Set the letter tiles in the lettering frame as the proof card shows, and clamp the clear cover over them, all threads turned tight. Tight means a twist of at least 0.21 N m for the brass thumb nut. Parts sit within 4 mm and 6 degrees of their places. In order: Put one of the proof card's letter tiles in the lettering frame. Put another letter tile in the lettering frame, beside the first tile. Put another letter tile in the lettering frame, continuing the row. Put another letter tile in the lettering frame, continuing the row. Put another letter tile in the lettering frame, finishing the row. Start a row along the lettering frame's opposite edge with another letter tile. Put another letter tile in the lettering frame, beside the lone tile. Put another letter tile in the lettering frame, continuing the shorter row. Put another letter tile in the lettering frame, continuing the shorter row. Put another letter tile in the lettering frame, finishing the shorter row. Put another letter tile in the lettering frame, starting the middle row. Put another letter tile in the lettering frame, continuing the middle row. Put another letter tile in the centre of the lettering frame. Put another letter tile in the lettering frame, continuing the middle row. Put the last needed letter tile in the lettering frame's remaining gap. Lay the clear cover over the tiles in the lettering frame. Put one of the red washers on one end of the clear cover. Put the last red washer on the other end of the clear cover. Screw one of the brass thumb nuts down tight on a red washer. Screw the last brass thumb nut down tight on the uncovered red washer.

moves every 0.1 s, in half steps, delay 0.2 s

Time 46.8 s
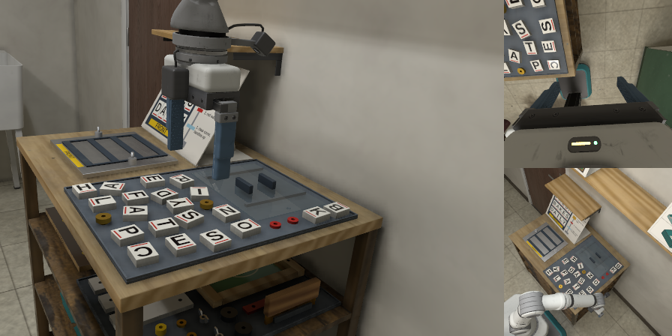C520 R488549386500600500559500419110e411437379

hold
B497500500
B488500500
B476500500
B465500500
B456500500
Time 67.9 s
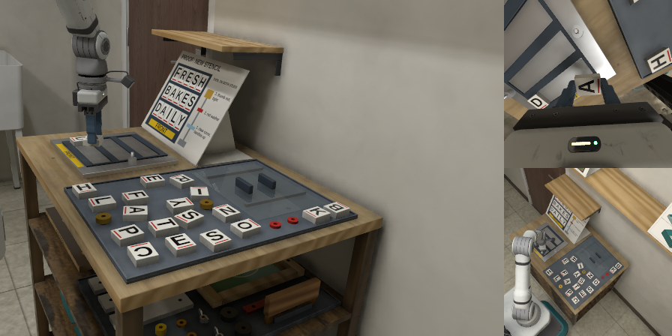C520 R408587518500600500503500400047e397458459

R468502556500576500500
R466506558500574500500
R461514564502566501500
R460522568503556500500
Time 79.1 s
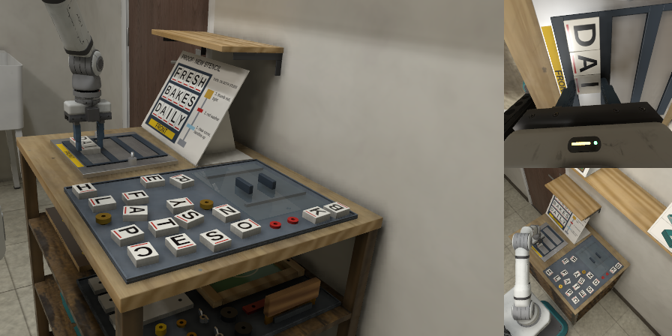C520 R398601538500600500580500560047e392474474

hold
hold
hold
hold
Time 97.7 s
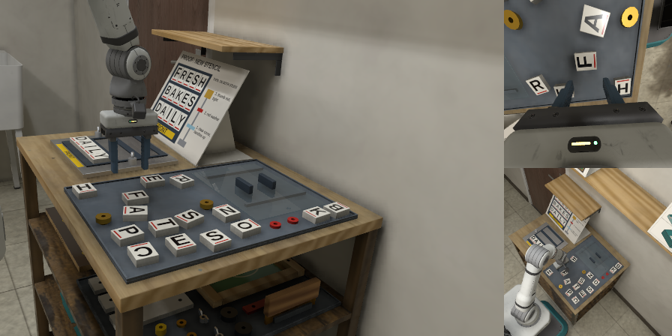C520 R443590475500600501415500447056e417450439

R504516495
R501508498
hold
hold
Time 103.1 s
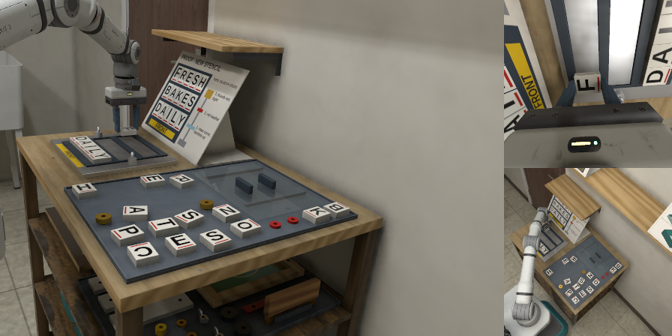C520 R413597574500600500420500440047e400506488

R500510500
R499506502
R497504503
hold
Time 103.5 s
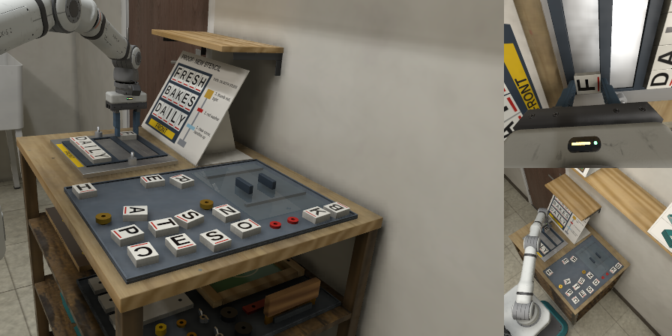C520 R414601574500600500420499440047e400508489

R498500499500500500510
R498500499500500500509
R500500500
hold
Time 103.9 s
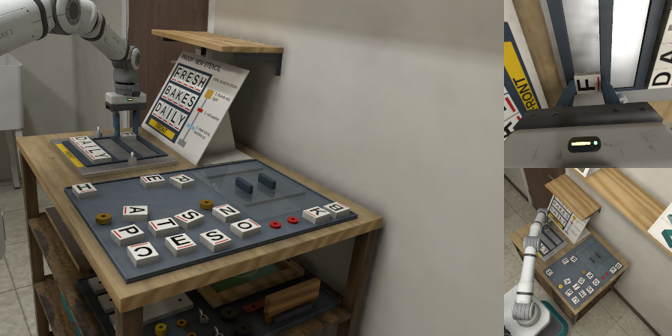C520 R413601575500600500420499440049e400509489

hold
hold
R500478497
R503456493500498500500
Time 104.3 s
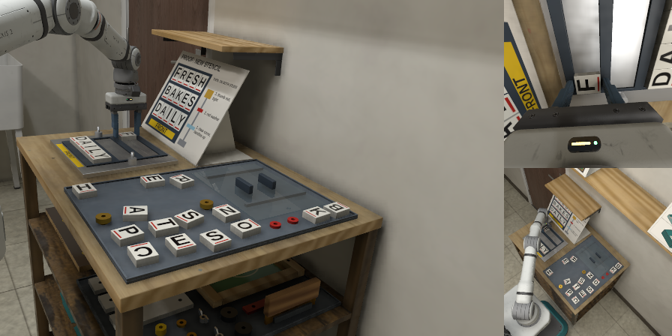C520 R413601575500600500420499440056e400509489

R522438469500492500500
R542438439500480500500
R559452417500460500500
R567474405500442500500
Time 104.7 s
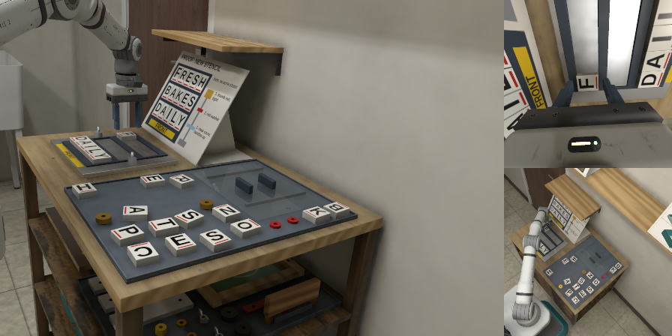C520 R416592571500600500423500437056e400501487

R567492405500432500500
R565498406500428500500
R564498408498426499500
R563498409498426499500
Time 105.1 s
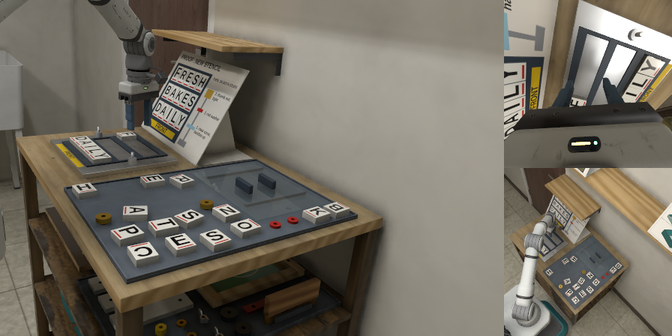C520 R430588552500600501455500411056e407482476

R563500409498426499500
R564500408497426500500
R564500408497426500500
R563500409500428500500
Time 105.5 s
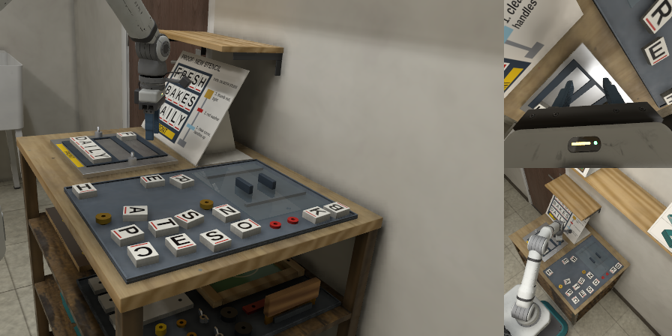C520 R443587533500600500506500400056e414472467

R565502406500428500500
R567506405500430500500
R562516411498446499500
R553524422498464499500
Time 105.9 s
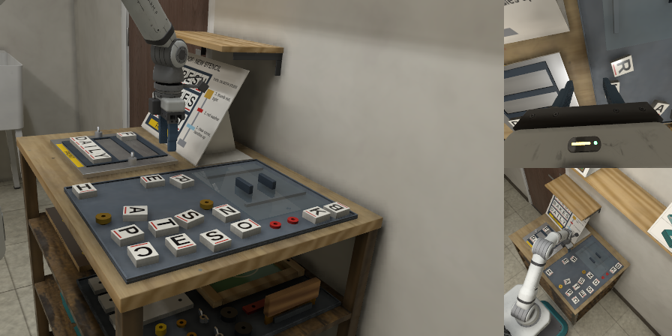C520 R457588514500600501554501416056e421465457

R538528446498480499500
R524528468
R510524485
R502518494
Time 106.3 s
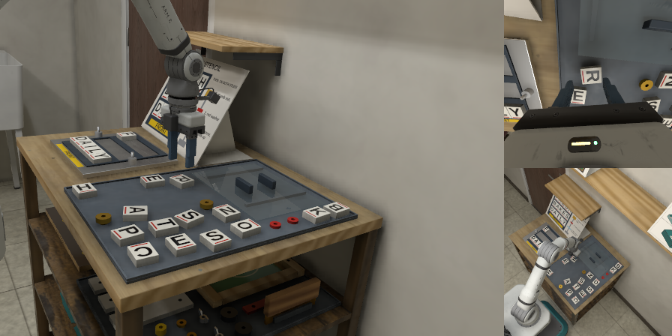C520 R467593500500600500573500431056e428464451

hold
hold
hold
hold
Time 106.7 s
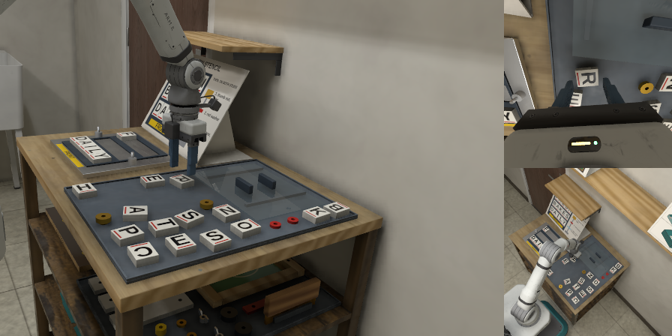C520 R467596499500600500573500431056e430466452

hold
R500514500
R499526502
R499532502
R499528502
R500518500
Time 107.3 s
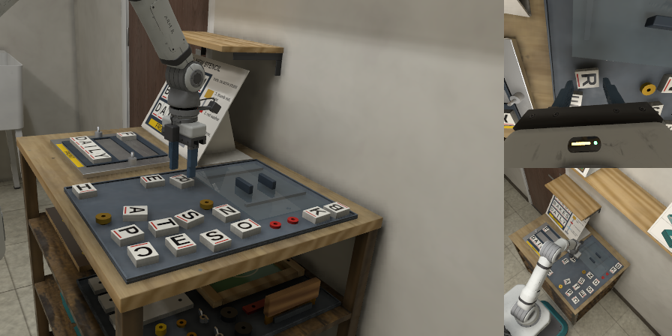C520 R467598499500600500572500431056e431468453

R500510500
R500504500
hold
R500500500500500500483
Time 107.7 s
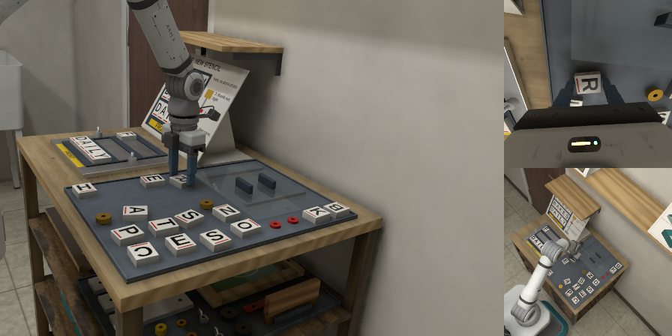C520 R467603500500600500572500431056e432470454

hold
hold
hold
hold
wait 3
